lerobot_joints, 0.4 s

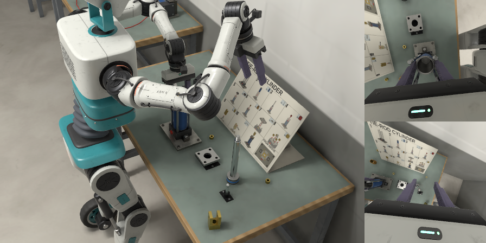R joints 122 63 -86 100 -86 108 25, 466 -368 462, 32 -10 -94, 17 -97 16, 60. L joints 91 11 -99 107 -93 71 7, 344 -65 171, 0 -18 -98, -100 0 0, 59. Torso joints 383. Base. Camera -292 -1310 1278, 35 68 -65, 89 -45 1
{"right_j1.pos": 122.5, "right_j2.pos": 63.0, "right_j3.pos": -86.0, "right_j4.pos": 100.5, "right_j5.pos": -85.6, "right_j6.pos": 108.1, "right_j7.pos": 25.0, "right_grip.pos": 47, "left_j1.pos": 91.2, "left_j2.pos": 10.7, "left_j3.pos": -98.9, "left_j4.pos": 107.3, "left_j5.pos": -92.6, "left_j6.pos": 70.9, "left_j7.pos": 6.8, "left_grip.pos": 46, "t1.pos": 383.5, "forward.pos": 0.0, "left.pos": 0.0, "turn_left.pos": 0.0}

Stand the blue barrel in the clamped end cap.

{"right_j1.pos": 122.4, "right_j2.pos": 63.0, "right_j3.pos": -86.1, "right_j4.pos": 100.4, "right_j5.pos": -85.6, "right_j6.pos": 108.1, "right_j7.pos": 24.9, "right_grip.pos": 47, "left_j1.pos": 91.1, "left_j2.pos": 10.6, "left_j3.pos": -98.9, "left_j4.pos": 107.0, "left_j5.pos": -92.5, "left_j6.pos": 70.9, "left_j7.pos": 6.6, "left_grip.pos": 59, "t1.pos": 383.8, "forward.pos": -0.1, "left.pos": 0.0, "turn_left.pos": 0.0}
